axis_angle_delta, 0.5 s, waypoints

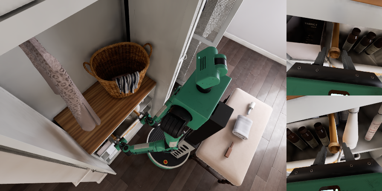R 413 111 182, 87 -7 -49, -8 -100 0, 45. L 442 433 181, 86 -9 -50, -10 -99 0, 45. Camera 62 574 1636, 27 -40 -87, -79 -61 3

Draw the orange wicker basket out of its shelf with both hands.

right position: 5.6 -0.5 0.0; rotation: -0.21 0.02 -0.98 0.7
left position: 5.5 -0.5 0.0
